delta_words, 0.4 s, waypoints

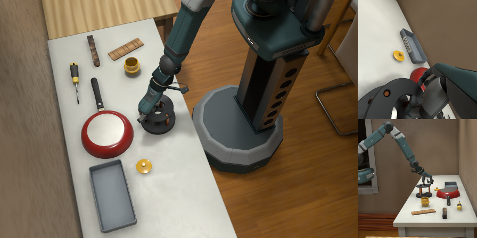R -96 1208 712, -10 99 6, -66 -2 -75, 13, tips 18 25 107, 19 67 108, 5 40 64. Base. Camera 1293, 1 87 50, 100 -2 0

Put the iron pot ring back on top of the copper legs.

R down 5 tipaway 0 close 13t500514493i502486494m500500500 B500500500
